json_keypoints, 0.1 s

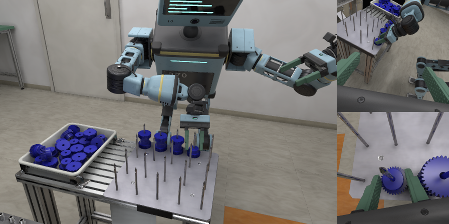R 578 39 36, 63 3 -78, 3 -100 -1, 41. L 491 356 307, 6 -87 -50, -99 -12 8, 110. Base. Camera 1338 -5 555, -89 -7 -44, -9 100 3
{"right": {"points": [503.3, 35.0, 129.6, 577.4, 69.2, 36.4, 579.5, 7.8, 35.8]}, "left": {"points": [483.7, 460.3, 367.1, 426.8, 348.8, 312.8, 555.5, 364.2, 302.0]}, "base": [0.0, 0.0, 0.000]}

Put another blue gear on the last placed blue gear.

{"right": {"points": [502.1, 34.7, 133.9, 575.8, 72.6, 40.6, 578.3, 4.2, 39.9]}, "left": {"points": [483.7, 460.1, 367.1, 426.8, 348.5, 312.8, 555.4, 363.9, 302.1]}}
